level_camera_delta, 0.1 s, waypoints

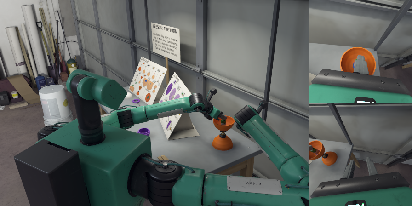R 413 649 1010, 49 71 51, 73 -1 -68, 36. L 319 699 1270, 73 61 31, 39 0 -92, 0. Base. Camera 871, -3 42 91, 100 7 0

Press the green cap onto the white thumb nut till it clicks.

R503503503500500500500 L495470499498501504540 B500500500
